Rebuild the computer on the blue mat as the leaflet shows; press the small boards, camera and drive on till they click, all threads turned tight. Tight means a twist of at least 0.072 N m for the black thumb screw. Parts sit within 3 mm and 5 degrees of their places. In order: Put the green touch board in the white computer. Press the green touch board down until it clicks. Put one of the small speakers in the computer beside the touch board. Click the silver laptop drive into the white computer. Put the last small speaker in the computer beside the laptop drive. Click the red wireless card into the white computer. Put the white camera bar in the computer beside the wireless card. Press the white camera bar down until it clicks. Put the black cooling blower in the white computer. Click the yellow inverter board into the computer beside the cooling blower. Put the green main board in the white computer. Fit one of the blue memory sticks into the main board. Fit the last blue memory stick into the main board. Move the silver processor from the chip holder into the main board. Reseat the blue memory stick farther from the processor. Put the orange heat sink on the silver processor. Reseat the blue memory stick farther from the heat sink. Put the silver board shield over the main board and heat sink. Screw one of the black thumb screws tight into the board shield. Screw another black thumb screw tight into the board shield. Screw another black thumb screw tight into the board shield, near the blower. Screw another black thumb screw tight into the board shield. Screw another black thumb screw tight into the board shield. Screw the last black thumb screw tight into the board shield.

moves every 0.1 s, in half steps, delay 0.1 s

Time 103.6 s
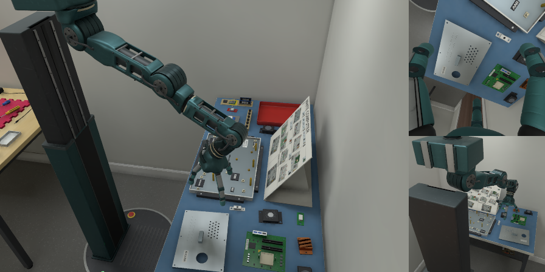C538 R503713447500600500598500478148t500416653i573542653m427542653e470622471

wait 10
R500498500t500506500i495497500m505497500
Rt500512500i490494500m510494500
R500498500t500511500i490494500m510494500
Rt500509500i491495500m509495500
Rt500506500i491495500m509495500
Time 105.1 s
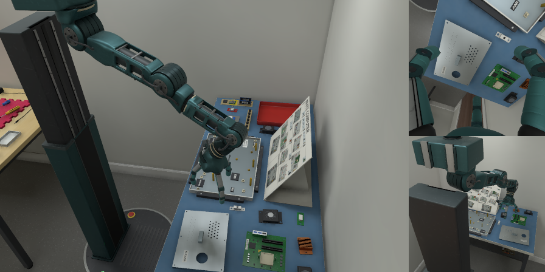C538 R503712447500600500598500478131t500426653i564537653m436537653e470621471

Rt500505500i491495500m509495500
Rt500505500i491495500m509495500
Rt500507500i491495500m509495500
Rt500508500i491495500m509495500
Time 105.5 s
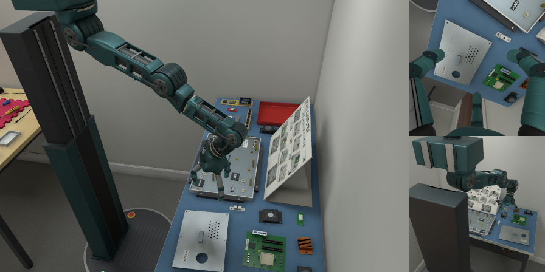C538 R503712447500600500598500478110t500434653i554531653m446531653e471621471

Rt500508500i490494500m510494500
R502500500t500508500i490494500m510494500
R506504499496504499500t500508499i490494495m510494495
R514510500491508495500t500508500i490494490m510494490
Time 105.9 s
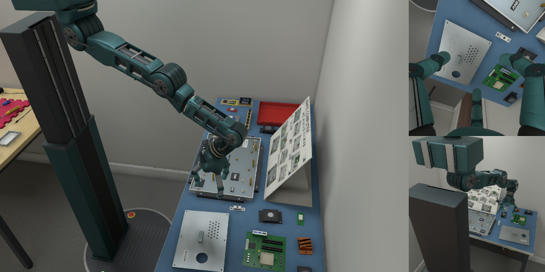C538 R503712447500600500598500478087t500443653i543525653m457525653e470621471

R520514499487512494500t500508500i490494486m510494486
R528516497482516491500t500512495i490494488m510494488
R534518497478520487500t500512491i490494493m510494493
R540520498475526486500t500511488i492495497m508495497
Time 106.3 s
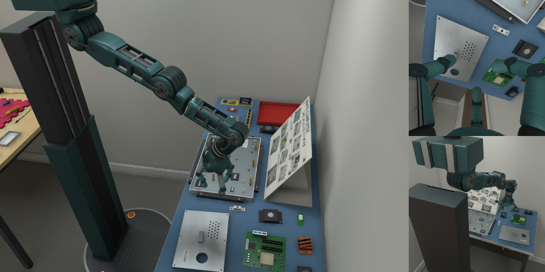C538 R507715446503600491595494470059t500454652i529517639m471517639e470625473

R543522501475530482500t500511488i497499499m503499499
R545520503474534480500t500510492i498499499m502499499e493542530
R545518505474540476500t500508496i499499500m501499500e493540532
R542518511473544474500t500506499e488548536
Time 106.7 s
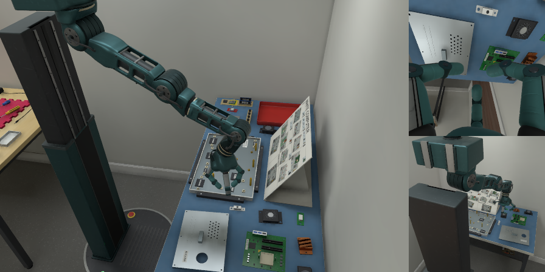C538 R515719446511595472586477454039t500470637i523513637m477513637e470631479

R541514518475548472500t500496503i496498498m504498498e486548539
R536514524479552469500t500502499i487493492m513493492
R530514534483556468500t500498499i501500500m500500501
R523512541487560468500t500504498i501501501m499501501
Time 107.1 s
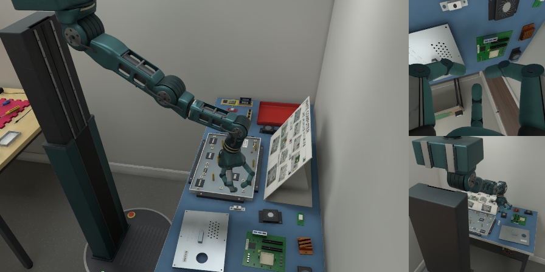C538 R524722449515586451560453435030t500471638i518510634m482510634e467640486

R518510550490562465500i507504504m493504504
R509512557496564464500
R503514566502564465500
R498514575511564466500
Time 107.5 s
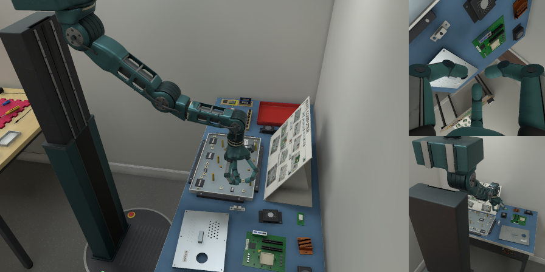C538 R527724458511579440515439422031t500475636i520512636m480512636e462650495

R493514582515562467500
R490514587520560470500
R487514591524558472500
R487512593528556473500
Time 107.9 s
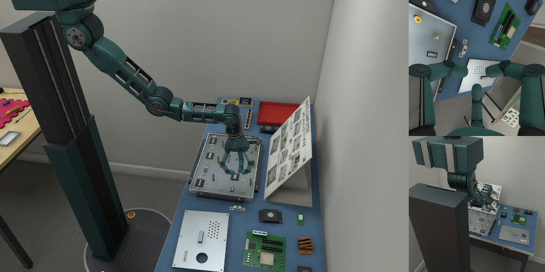C538 R526727475503583444466448421032t500475636i521512636m479512636e454659503

R485508594533552476500
R487504593535546478500
R486502589534542482500
R486500585534538484500
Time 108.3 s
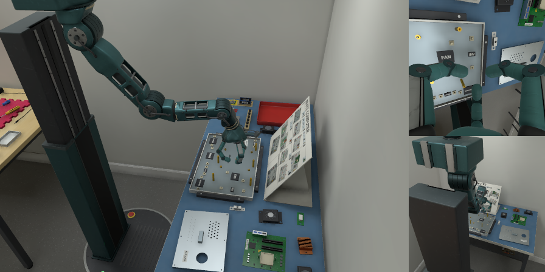C538 R523728495500593463432474432033t500475636i521512636m479512636e445666508

R487496579532534487500
R487494571531528489500
R490492560527522494500
R492492550523518494500
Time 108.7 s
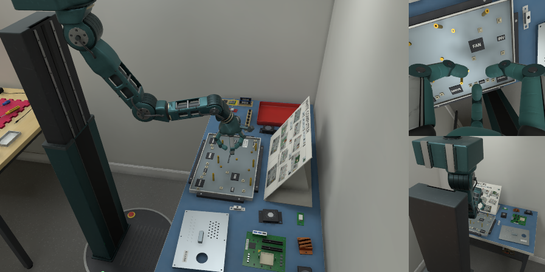C538 R521728512503599485415495448033t500475636i521512636m479512636e438670511

R494492537517514495500
R495494529513510496500
R497496519508506499500
hold
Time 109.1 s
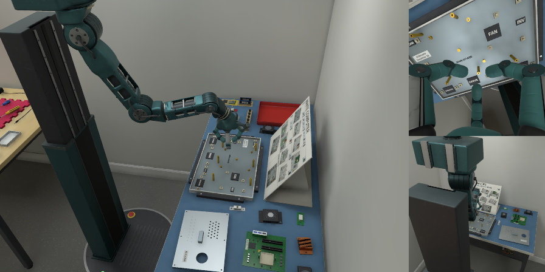C538 R519726521506600498410505457033t500475636i521512636m479512636e434672512

hold
hold
B501500498
B506500489
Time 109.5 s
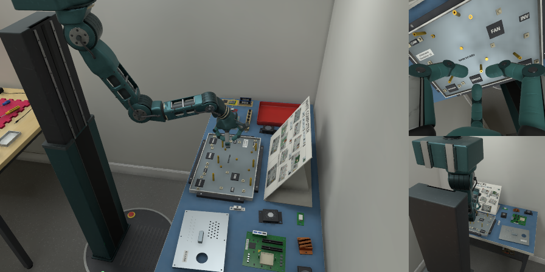C538 R519726522506600499409505458033t500475636i521512636m479512636e434672512

B514500476
B522499462
R505504495 B529499450
B535498440
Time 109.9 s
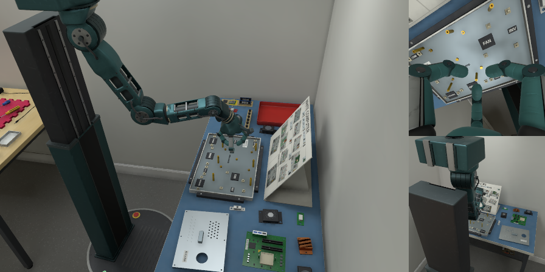C538 R525726510506600498406505465033t500475636i521512636m479512636e438672508

R503502495 B540498431
R501500496 B543497424
B545497420
B546496420
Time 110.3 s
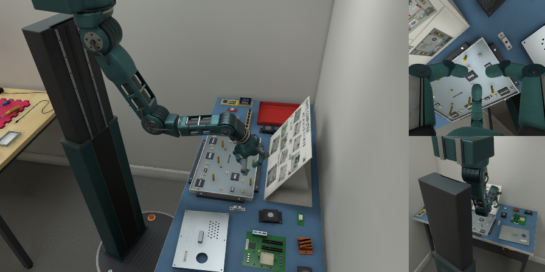C538 R537726475506600497401505484033t500475636i521512636m479512636e451672492

B546497422
B544497425
B540497431
B535497438
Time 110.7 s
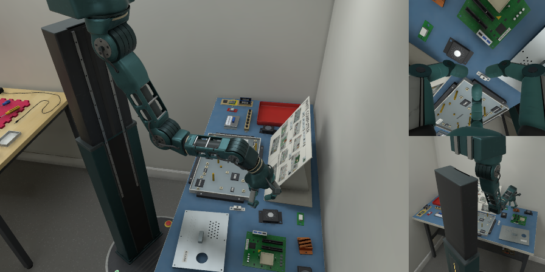C538 R542726435505600496400505506033t500475636i521512636m479512636e461672471

B530498449
B523499462
R499498504 B515499476
R500498506 B508499488
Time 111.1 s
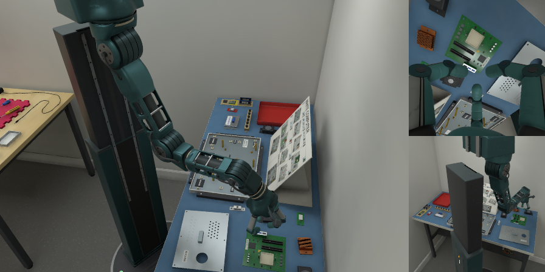C538 R540726410504600496402505520033t500475636i521512636m479512636e466672455

R500498508 B509499503
B521500519
B537501534
B547501543
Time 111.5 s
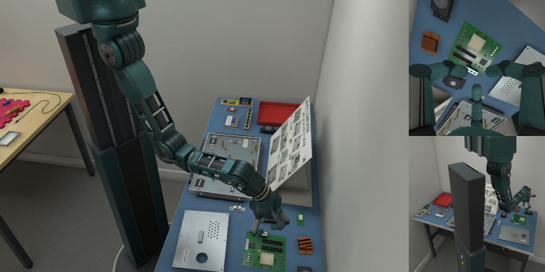C538 R544725410505600495402506518033t500475636i521512636m479512636e469672451

B547501542
R509506495 B537501534
B520500521
R489490512
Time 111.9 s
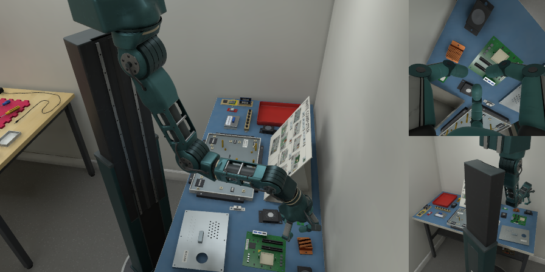C538 R567728407504600497400504508033t500475636i521512636m479512636e485672443

R483488511
hold
hold
hold
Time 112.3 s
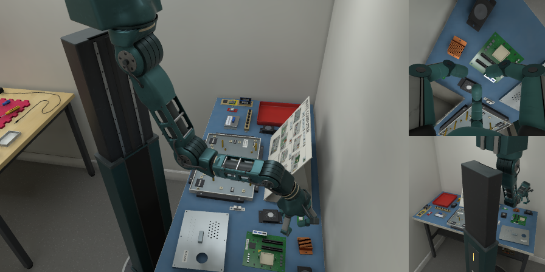C538 R564725410505600496400506507033t500475636i521512636m479512636e486672443

hold
hold
hold
hold
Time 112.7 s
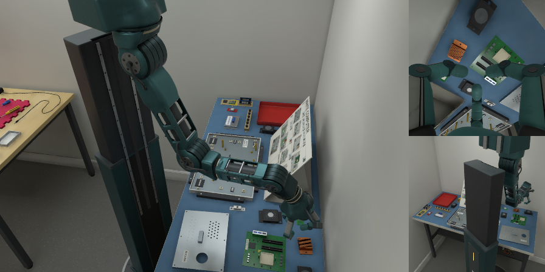C538 R566727408505600496400505508033t500475636i521512636m479512636e486672443

hold
R503504498
R505516496e500512500
R502530499e500530500
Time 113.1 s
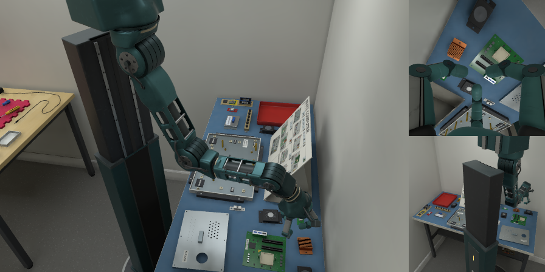C538 R565727409505600496400505508033t500475636i521512636m479512636e486672443

R498544501e500544500
R497552502e500546500
R498552501e500544500
R500548500e500544500
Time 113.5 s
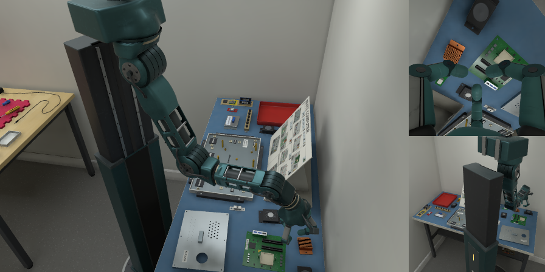C538 R565736409505600496400505508033t500475636i521512636m479512636e486680443

R502544499e500544500
R502542499e500544500
R500542500e500544500
R498538501e500544500
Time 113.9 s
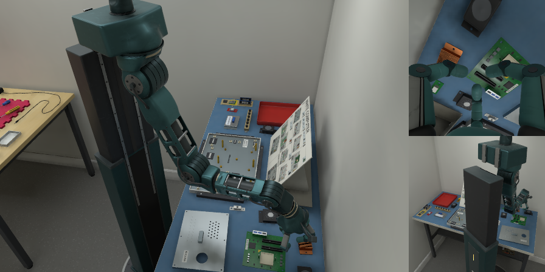C538 R565745409505600496400505508033t500475636i521512636m479512636e486689443

R498526501e500540500
R500510500
hold
hold
